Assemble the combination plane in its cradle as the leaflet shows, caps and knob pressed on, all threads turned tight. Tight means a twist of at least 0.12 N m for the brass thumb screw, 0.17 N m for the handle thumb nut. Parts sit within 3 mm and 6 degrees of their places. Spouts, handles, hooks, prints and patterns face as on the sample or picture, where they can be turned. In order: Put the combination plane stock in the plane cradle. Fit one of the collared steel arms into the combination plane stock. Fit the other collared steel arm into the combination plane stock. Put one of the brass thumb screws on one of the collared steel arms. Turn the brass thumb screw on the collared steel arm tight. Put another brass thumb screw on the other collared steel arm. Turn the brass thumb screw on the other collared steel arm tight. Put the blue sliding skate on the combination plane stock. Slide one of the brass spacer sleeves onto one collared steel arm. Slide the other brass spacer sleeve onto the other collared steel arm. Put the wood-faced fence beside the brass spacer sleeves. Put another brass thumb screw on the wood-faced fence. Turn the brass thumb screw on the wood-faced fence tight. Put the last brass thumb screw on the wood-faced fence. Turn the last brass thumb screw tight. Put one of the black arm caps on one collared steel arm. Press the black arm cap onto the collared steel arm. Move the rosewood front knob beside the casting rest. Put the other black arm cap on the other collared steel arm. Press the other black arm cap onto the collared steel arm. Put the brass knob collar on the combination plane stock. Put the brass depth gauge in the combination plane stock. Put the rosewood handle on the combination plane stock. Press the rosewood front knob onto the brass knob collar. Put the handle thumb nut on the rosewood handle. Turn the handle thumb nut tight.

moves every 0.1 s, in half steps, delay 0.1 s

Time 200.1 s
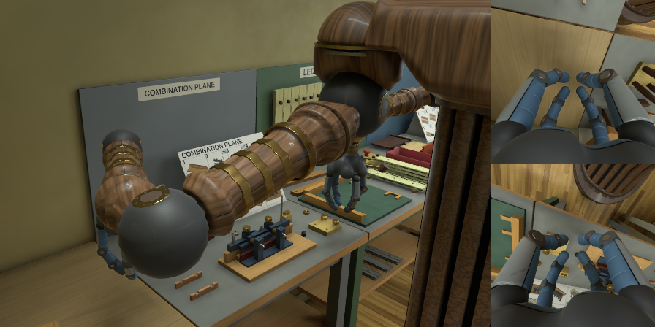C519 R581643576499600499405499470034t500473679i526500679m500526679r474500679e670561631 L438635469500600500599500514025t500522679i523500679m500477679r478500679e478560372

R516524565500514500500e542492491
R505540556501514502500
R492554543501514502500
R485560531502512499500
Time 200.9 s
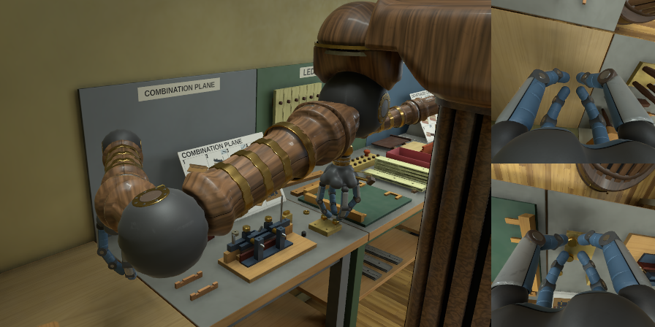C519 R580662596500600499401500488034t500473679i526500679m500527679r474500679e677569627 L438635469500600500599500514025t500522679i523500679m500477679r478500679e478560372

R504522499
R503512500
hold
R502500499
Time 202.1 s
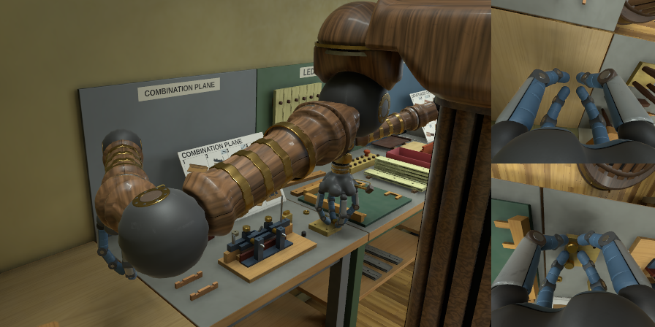C519 R580668596500600500401500488030t500475679i524500679m500525679r475500679e677572626 L438635469500600500599500514025t500522679i523500679m500477679r478500679e478560372

Rt500505500i494500500m500495500r505500500
Rt500504500i495500500m500495500r505500500
Ri494500500m500495500r502500500
Rt500503498i495500497m500496497r505500497
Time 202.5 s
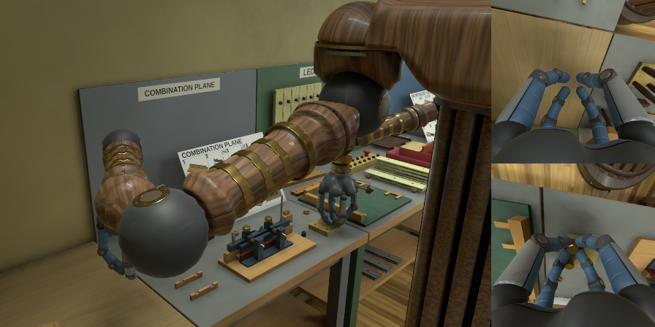C519 R580668596500600500401500488021t500479679i520500680m500520680r479500680e677572626 L438635468500600500599500514025t500522679i523500679m500477679r478500679e478560372

R503498500t500509495i487500492m500488492r513500492
R503488500t500514492i479500487m500480488r521500488
R502476496t500515491i478500486m500479487r522500487e495482507
R492472481500498500500t500514492m499480488
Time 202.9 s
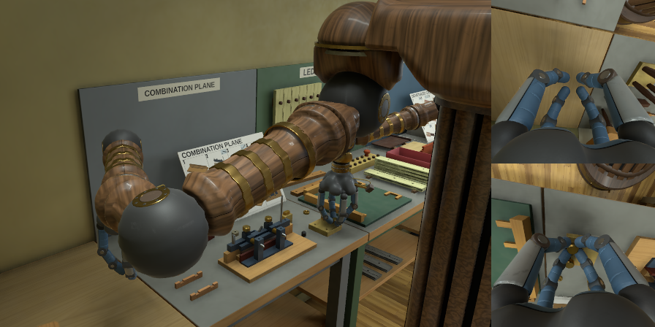C519 R580666596500600500401500488018t500481678i518499679m500518678r481500678e677572626 L438635469500600500599500514025t500522679i523500679m500477679r478500679e478560372

R476474463500496500500i478501487r521499488
R461476441500496500500
R450476422500494500500
R444474416500492500500
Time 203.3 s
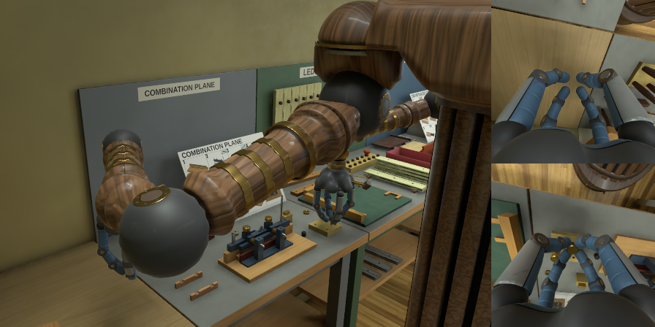C519 R574661586500600500401500485017t500481678i518500678m500518678r481500678e670571628 L438635468500600500599500514025t500522679i523500679m500477679r478500679e478560372

R443474417500492500500e398516503
R440474420500494500500e391512498
R435474421500494500500e389514492
R429474426498492501500e389510487
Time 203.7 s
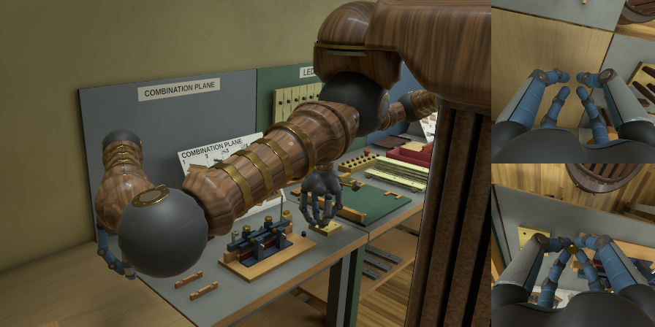C519 R560655568500600500402500480017t500481678i518500678m500518678r481500678e647575629 L438635469500600500599500514025t500522679i523500679m500477679r478500679e478560372

R426474434498492501500e389504481
R421472441500494503500e393500476
R416472445500494503500e393498470
R413474450500492500500e396492468
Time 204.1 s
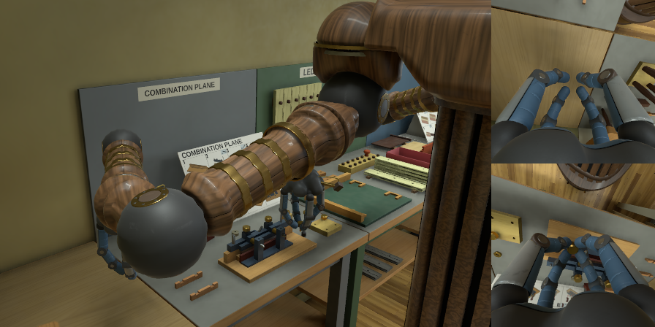C519 R542649553500600500403500475017t500481678i518500678m500518678r481500678e622576625 L438635469500600500599500514025t500522679i523500679m500477679r478500679e478560372

R411474455500492500500e401488464
R411474457500494503500e407484461
R414476460500494503500e417486461
R430486467500494503500e433490465
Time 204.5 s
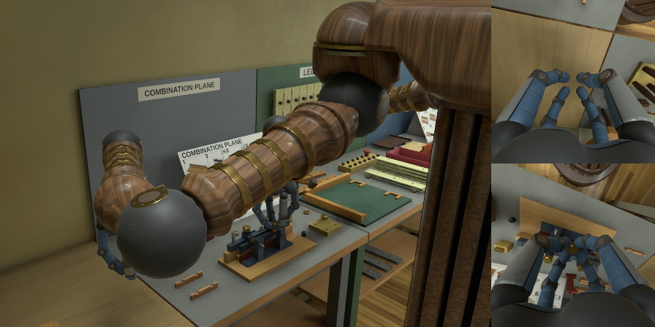C519 R522644543501600500405501470017t500481678i518500678m500518678r481500678e599573616 L438635469500600500599500514025t500522679i523500679m500477679r478500679e478560372

R451498476500496503500e451494471
R476508487
R495512497
hold
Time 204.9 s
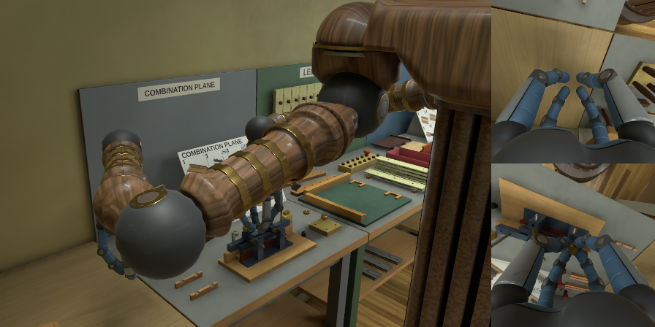C519 R512644539501600500406501467017t500481678i518500678m500518678r481500678e588572610 L438635468500600500599500514025t500522679i523500679m500477679r478500679e478560372

hold
hold
R502500499m499480489r521498488
hold
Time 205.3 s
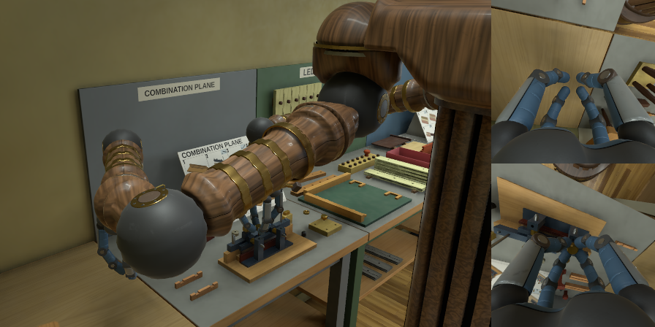C519 R512645539500600500406500467017t500481678i518500678m500518678r481500678e588572610 L438635469500600500599500514025t500522679i523500679m500477679r478500679e478560372

hold
hold
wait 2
R504502499499498498500
R504506499
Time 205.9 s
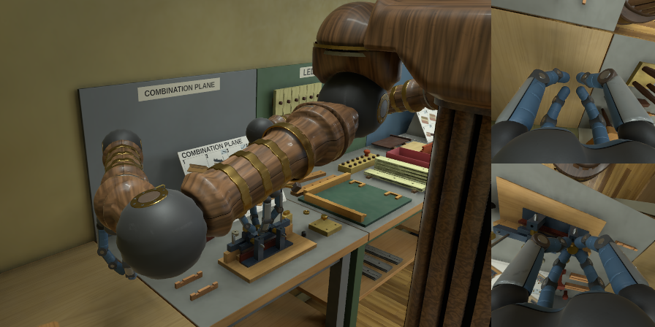C519 R512645539500600500406500467017t500481678i518500678m500518678r481500678e588573610 L438635469500600500599500514025t500522679i523500679m500477679r478500679e478560372

R504510499
R504510499499500498500
R503508500
R503506500
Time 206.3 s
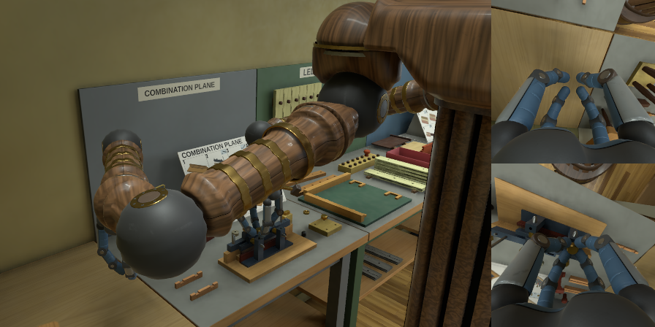C519 R512648539501600499406501466017t500481678i518500678m500518678r481500678e589574610 L438635469500600500599500514025t500522679i523500679m500477679r478500679e478560372

R503504500
R503504500
hold
hold
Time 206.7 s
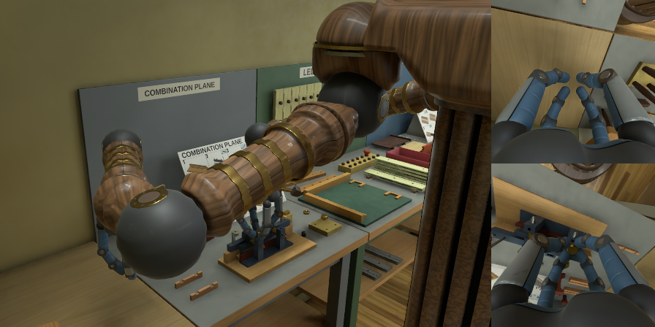C519 R512649539501600499406501466017t500481678i518500678m500518678r481500678e589575609 L438635468500600500599500514025t500522679i523500679m500477679r478500679e478560372

hold
R503500500
R503504500
R503504500
R503504500501502502500
R504500499501520502500
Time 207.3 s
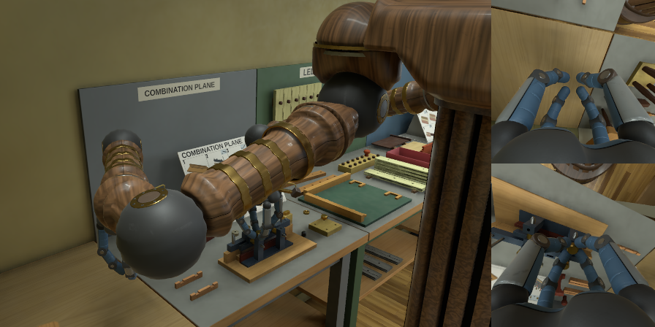C519 R512650539501600499406501467018t500481678i518500679m500518678r481500678e589575609 L438635468500600500599500514025t500522679i523500679m500477679r478500679e478560372

R503500500500538500500
R502500499500546500500m498480489r521497488e501518492
R502500499500544500500
R503500500500528500500
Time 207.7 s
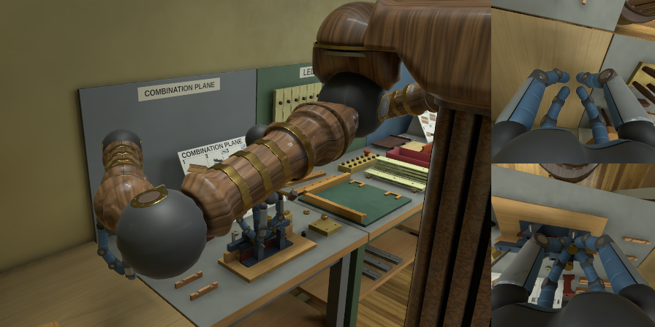C519 R512650539501600499401501490017t500481678i518499679m500518678r481500678e590578609 L438635469500600500599500514025t500522679i523500679m500477679r478500679e478560372

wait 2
Rt500511495i483501491m499485492r516498492
Rt500504498i494500497m500495497r506499497
Rt500499500i501500500m500501500r499500500
Ri501500500m500501500r499500500
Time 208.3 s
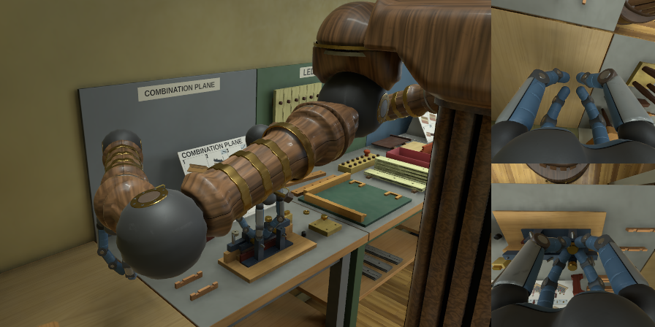C519 R512650539501600499400501502020t500480679i519499679m500519678r480500679e591580608 L438635468500600500599500514025t500522679i523500679m500477679r478500679e478560372

Rt500498500i502500500m500502500r498500500
Rt500498500m500502500r498500500
Rt500494500i507500500m500506500r494500500
R503498497500500500500m500506500r495500500
hold
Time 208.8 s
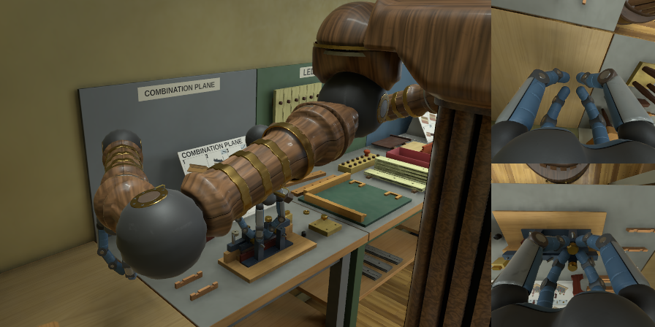C519 R512650539501600499400501502026t500477679i522499679m500522678r477500678e591580608 L438635469500600500599500514025t500522679i523500679m500477679r478500679e478560372

hold
hold
R503500500507500505500
R504498499512500511500
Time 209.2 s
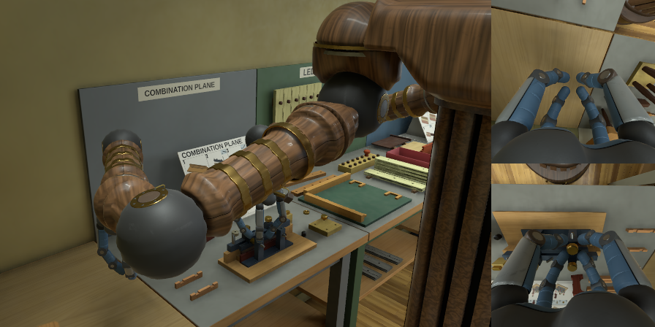C519 R512650539501600499400501502034t500473679i527499679m500527678r473500679e590580608 L438635468500600500599500514025t500522679i523500679m500477679r478500679e478560372

R508494494518500519500e490484501
R511492491524500522500
R512492490526500525500
R511492491528502526500
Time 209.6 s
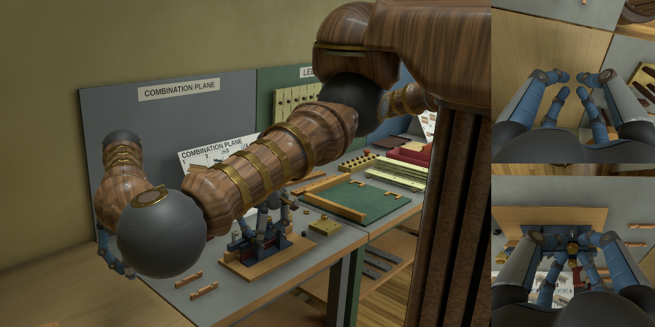C519 R513649538489599512401488502034t500473679i527499679m500527679r473500679e589577608 L438635469500600500599500514025t500522679i523500679m500477679r478500679e478560372

R511492491526500525500
R511494491525500523500e473490484
R508494494518500519500e476492484
R510494499512500511500e486494493
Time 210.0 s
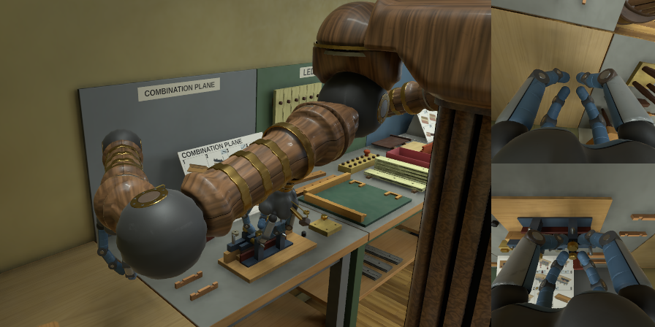C519 R514648537470590531405470498034t500473679i527499679m500527679r473500679e585576606 L438635468500600500599500514025t500522679i523500679m500477679r478500679e478560372

R532498525507500505500e518492519
R549500548e546488539
R527498550
R490500532
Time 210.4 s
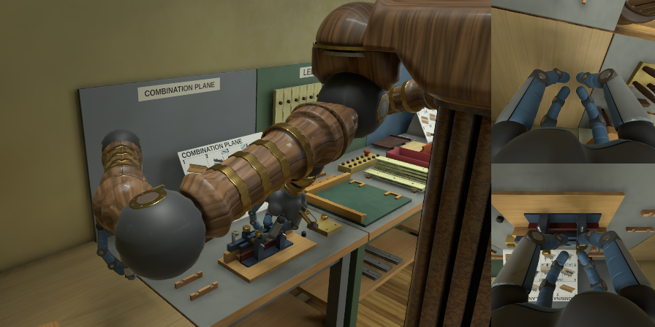C519 R519647542466587536407465496034t500473679i527499679m500527679r473500679e589574610 L438635468500600500599500514025t500522679i523500679m500477679r478500679e478560372

R455500491
R436498449e435508448
R429498432i504504501e423504437
R429496432i510513505e430506436
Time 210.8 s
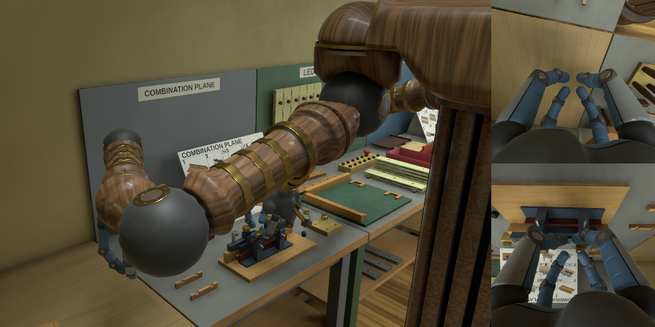C519 R513647542467587536406466496034t500473679i519484674m500527679r473500679e585573607 L438635469500600500599500514025t500522679i523500679m500477679r478500679e478560372

R467500446i505512502e457510455
R507502468t500513496i501504501e486512480
R549500505t500504499e523508517
R572496544t500501500e553498550
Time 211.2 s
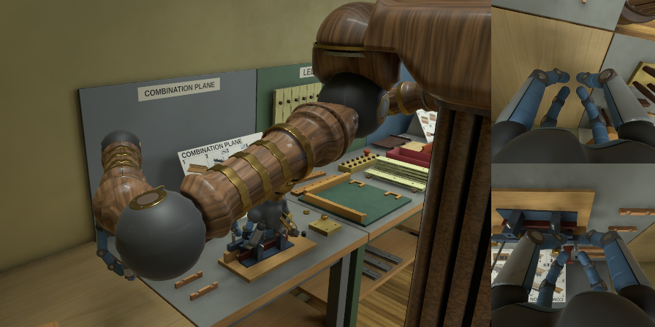C519 R504647531467587537406466496036t500471679i528500679m500527679r473500679e575575597 L438635468500600500599500514025t500522679i523500679m500477679r478500679e477560372

R576498564t500499500e567492561
R563500567t500499500e566488556
R524500553
R483500530
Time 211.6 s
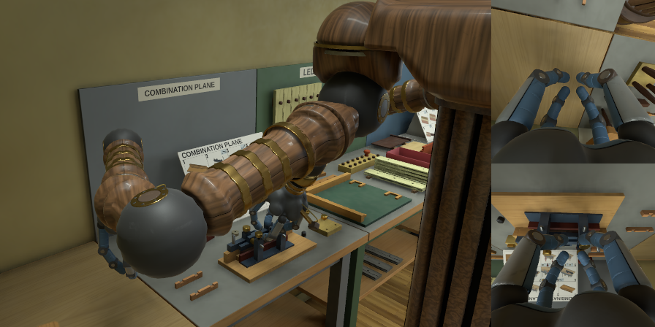C519 R518647541465587536407464496034t500473679i528500679m500527679r473500679e589574610 L438634469500600500599500514025t500522679i523500679m500477679r478500679e478560372

R454498489
R437498451e434504451
R430498433i505504502e423504437
R430496431i512517506e429506435
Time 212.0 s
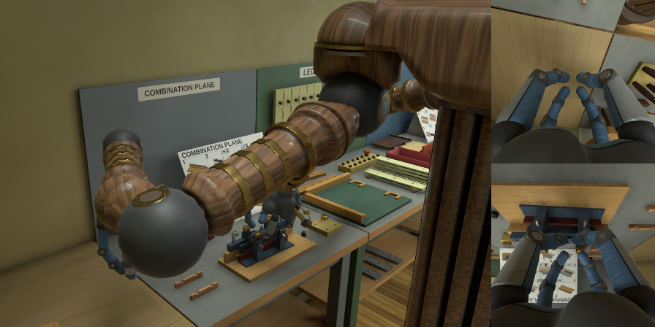C519 R514647544466587536406466496034t500473679i520489675m500527679r473500679e585573607 L438635469500600500599500514025t500522679i523500679m500477679r478500679e478560372

R465500446500502503500i508514503
R504502468t500512496i502504500
R549500505i499499500
R573496543t500501500e551498548
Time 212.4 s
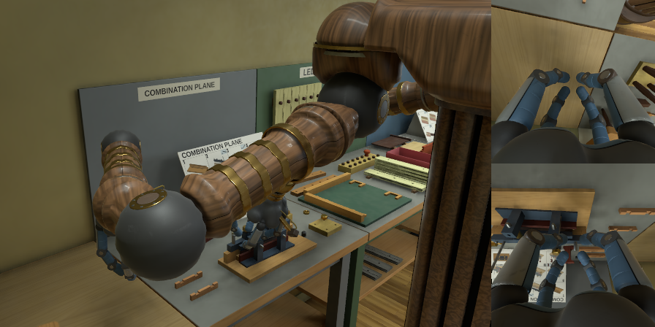C519 R505647530467587537406466496035t500473679i529502679m500527679r473500679e575575597 L438635468500600500599500514025t500522679i523500679m500477679r478500679e478560372

R577498563t500499501e565488561
R563500567e566488556
R524500553e542486537
R483498530
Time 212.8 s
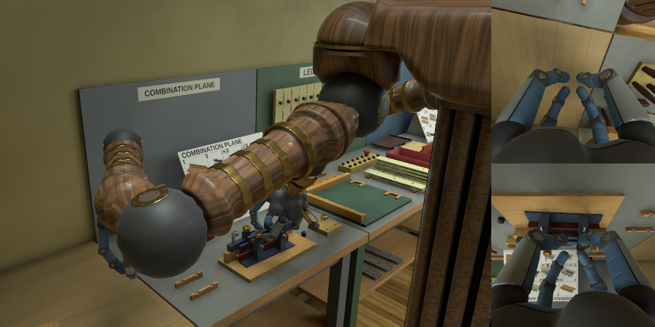C519 R518647540465587536407464496034t500473679i528500679m500527679r473500679e589574610 L438634469500600500599500514025t500522679i523500679m500477679r478500679e478560372

R453498490
R437498451e437506451
R430498433i505504502e424506436
R432498432i512517507e431506438
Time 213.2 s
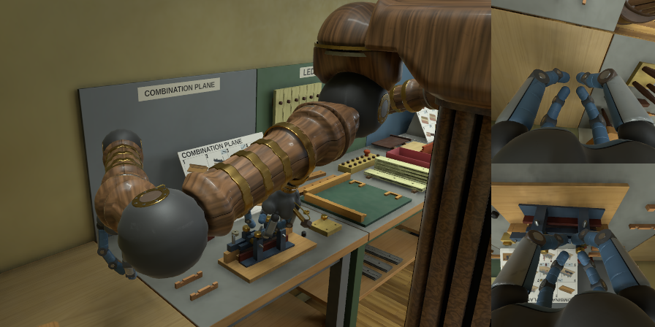C519 R513647542467587536406466496034t500473679i517485673m500527679r473500679e585573607 L438635469500600500599500514025t500522679i523500679m500477679r478500679e478560372

R463500447i511519506
R504504468t500510496i503505501
R549500505i500500499
R573496543t500501499i498498499e551498548
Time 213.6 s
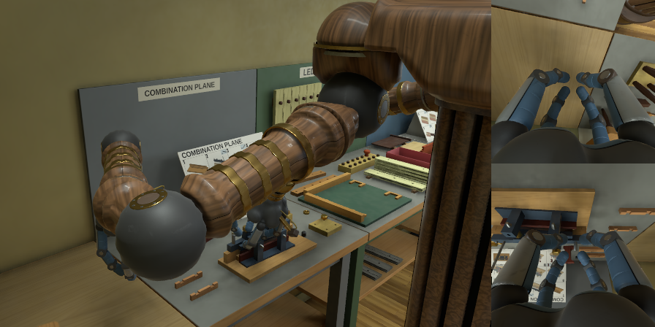C519 R504647531467587537406466496035t500472679i529502680m500527679r473500679e575575597 L438635468500600500599500514025t500522679i523500679m500477679r478500679e478560372

R576498564t500499500e565488561
R563500567t500499501e565484558
R524500553
R483498530
